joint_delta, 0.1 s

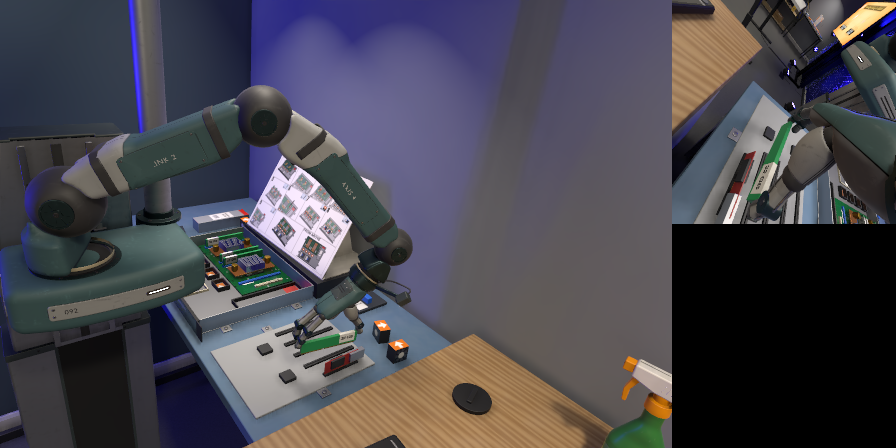R joints -66 58 81 79 166, 250 414 949, -15 4 -99, -21 -98 0, 96, tips 15 -23 117, 22 117 118, 4 109 121. Torso joints 766. Base. Camera 854 -74 1548, -72 57 -40, 59 81 9

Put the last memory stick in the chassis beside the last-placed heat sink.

R554479500523505500t500512504i499485505m500500500 B500500500
